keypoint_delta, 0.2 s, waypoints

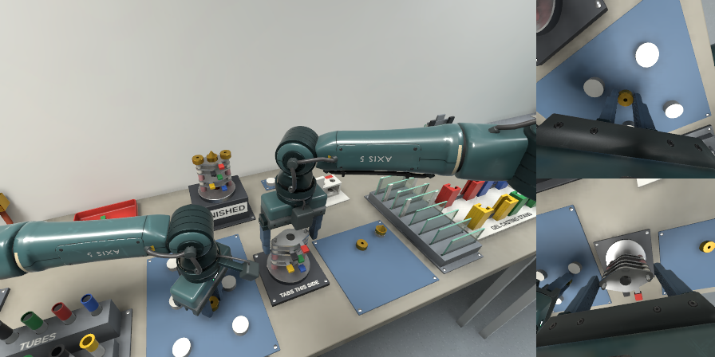R 45 409 336, -1 100 -1, 93 1 36, 94. L -110 492 249, 1 100 0, -41 1 -91, 25. Base. Head 0 37. Camera 505, 0 60 80, 100 0 0

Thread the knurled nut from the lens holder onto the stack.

R500496500 L500500500502500504498500496 B500500500
